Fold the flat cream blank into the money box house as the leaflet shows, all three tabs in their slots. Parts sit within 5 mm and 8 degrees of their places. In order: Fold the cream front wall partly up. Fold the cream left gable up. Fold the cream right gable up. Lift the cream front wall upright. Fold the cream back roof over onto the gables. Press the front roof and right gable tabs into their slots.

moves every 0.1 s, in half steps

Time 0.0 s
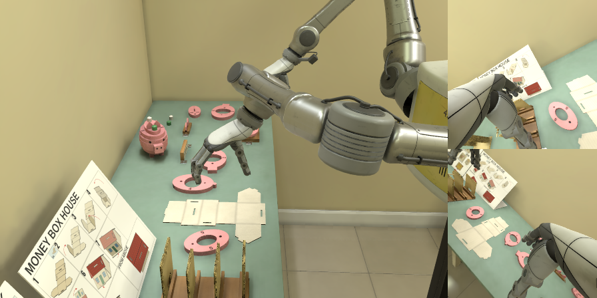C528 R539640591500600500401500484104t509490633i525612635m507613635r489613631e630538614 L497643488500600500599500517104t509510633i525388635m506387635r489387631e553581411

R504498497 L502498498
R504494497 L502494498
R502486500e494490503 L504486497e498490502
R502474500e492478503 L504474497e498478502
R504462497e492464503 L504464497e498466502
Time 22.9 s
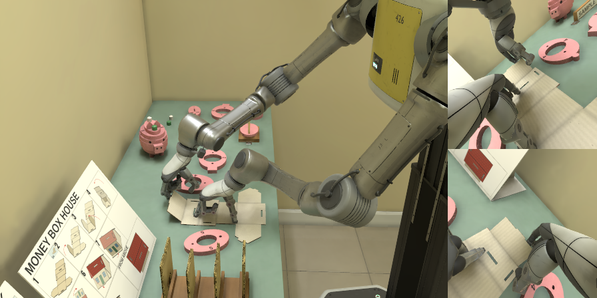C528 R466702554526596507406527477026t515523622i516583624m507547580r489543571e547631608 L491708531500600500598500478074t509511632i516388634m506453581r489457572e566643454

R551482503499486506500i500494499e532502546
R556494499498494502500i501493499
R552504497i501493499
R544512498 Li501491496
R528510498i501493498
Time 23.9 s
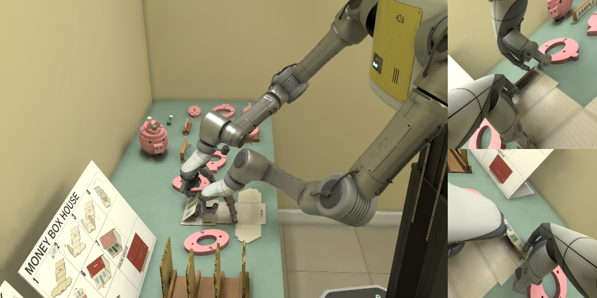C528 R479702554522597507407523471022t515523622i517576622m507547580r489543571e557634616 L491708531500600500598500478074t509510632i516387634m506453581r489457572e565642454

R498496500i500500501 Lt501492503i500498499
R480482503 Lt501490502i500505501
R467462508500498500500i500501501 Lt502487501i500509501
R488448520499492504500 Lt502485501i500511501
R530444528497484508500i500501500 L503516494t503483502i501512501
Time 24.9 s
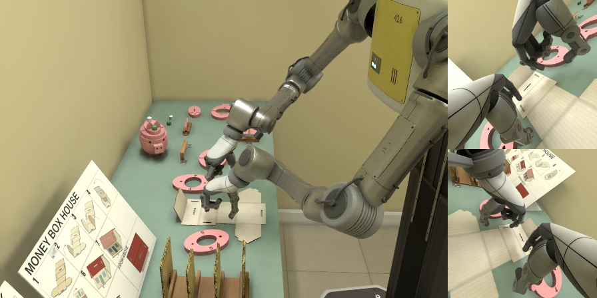C528 R500694556507600505416508447024t515523622i517578624m507547580r489543571e573631633 L494701527496600502593504464039t513488630i516413629m506453581r489457572e566642443

R597544453493480509500 L515484474505534509500t503491490i501509493e491478435
R595546453493480509500 L513486474505534509500t502491494i500504497e494478436
R587542458493482509500 L515488476505534507500t501498497i501504499e492476439
R557526472495488507500 L517490476505534507500t500500499i500502500e492472441
R524510487 L518492471507536509500
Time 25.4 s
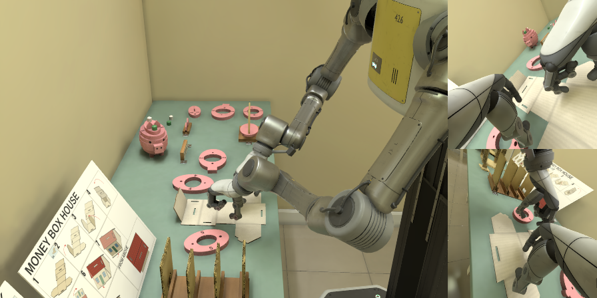C528 R519703546499600500424499435024t515523622i517578624m507547580r489543571e590638632 L498698521489599508577513438028t515481622i517421623m506453581r489457572e565636427

L519498463509536509500t500498500
L526508452509534507500t500500501i500501500
L531514447509534505500t501489499i502512497m500500498r500500498
L535518447511534505500t500499500i500501500m500500499r500500499
L535520447511534505500t500497500i500501500
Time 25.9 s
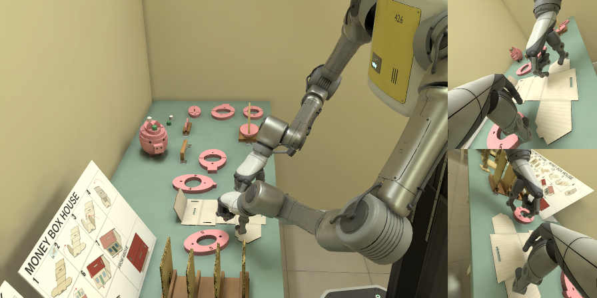C528 R519703546499600500424499435024t515523622i517578624m507547580r489543571e590638632 L505701510487597520553524419020t515476622i518426623m506453579r489457571e566628411

L532522449509532505500t500502500i499494501m500500501
L520514467506520503500t500501500
L508504487
hold
hold
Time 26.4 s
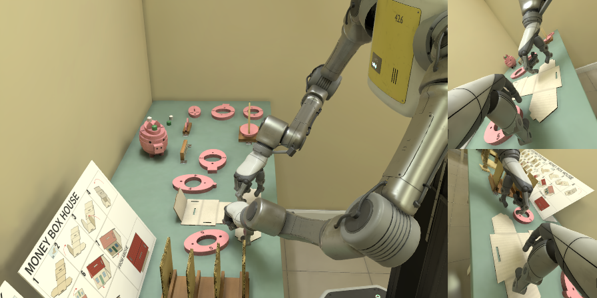C528 R519703546499600500424500435024t515523622i517578624m507547580r489543571e590638632 L508703505488596525543528414024t515477622i517422623m506453580r489457571e566623404

hold
hold
L500500500
L500502502
hold
hold
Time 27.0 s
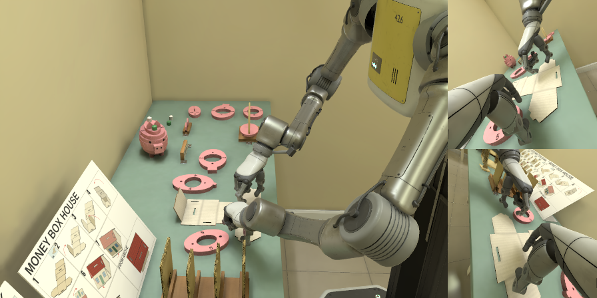C528 R519703546499600500424500435024t515523622i517578624m507547580r489543571e590638632 L508703505488596525543527414024t515477622i517422623m506453580r489457571e565623405

hold
R502526500 L503518504
R502550500 L501536506
R502550500 L503536506500502500500
R502530500500502500500 L501520504
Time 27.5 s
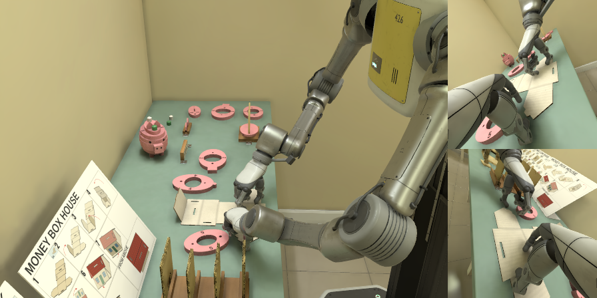C528 R518710546499600500424499435024t515522621i517577623m507547580r489543571e591640629 L508709506488596525542528414024t515477622i517422623m506453580r489457571e566626408

R504518501 L502508502
Ri499502501 L502508502
L501506508t500500501
Ri499503502 L504506514
Rt500502502 L504506518t500500502
